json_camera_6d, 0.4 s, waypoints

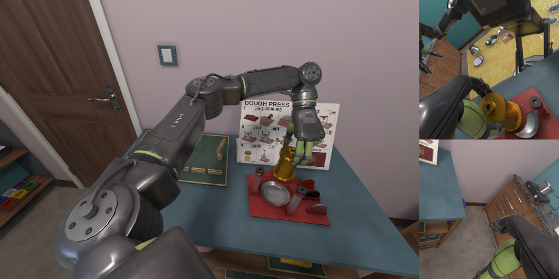R 497 291 150, 0 79 62, 77 -39 50, 96, tips 15 -12 123, 21 106 124, 4 106 125, -13 107 122, -28 104 102. L 254 40 493, 1 79 62, 3 -62 79, 58, tips 20 -11 125, 23 -84 125, 6 -84 125, -10 -43 56, -22 -42 51. Base. Head 51 38. Camera 573, 0 -79 -62
{"right": {"position": [0.497, 0.291, 0.150], "rotation": [-0.632, -0.478, 0.610, 0.775, -0.390, 0.497], "gripper": 0.096, "thumb": [0.015, -0.012, 0.123], "index": [0.021, 0.106, 0.124], "middle": [0.004, 0.106, 0.125], "ring": [-0.013, 0.107, 0.122], "little": [-0.028, 0.104, 0.102]}, "left": {"position": [0.254, 0.040, 0.493], "rotation": [-1.000, -0.008, 0.027, 0.026, -0.617, 0.786], "gripper": 0.058, "thumb": [0.020, -0.011, 0.125], "index": [0.023, -0.084, 0.125], "middle": [0.006, -0.084, 0.125], "ring": [-0.010, -0.043, 0.056], "little": [-0.022, -0.042, 0.051]}, "base": [0.000, 0.000, 0.000], "head": [0.886, 0.665]}

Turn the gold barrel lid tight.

{"right": {"position": [0.497, 0.290, 0.149], "rotation": [-0.632, -0.477, 0.610, 0.775, -0.391, 0.497], "gripper": 0.096, "thumb": [0.015, -0.012, 0.123], "index": [0.021, 0.106, 0.124], "middle": [0.004, 0.106, 0.125], "ring": [-0.013, 0.107, 0.122], "little": [-0.028, 0.104, 0.102]}, "left": {"position": [0.254, 0.040, 0.492], "rotation": [-0.969, -0.152, 0.195, 0.247, -0.597, 0.763], "gripper": 0.043, "thumb": [0.010, -0.032, 0.122], "index": [0.023, -0.072, 0.124], "middle": [0.006, -0.072, 0.123], "ring": [-0.010, -0.043, 0.056], "little": [-0.021, -0.042, 0.051]}, "base": [0.000, 0.000, -0.001], "head": [0.886, 0.665]}
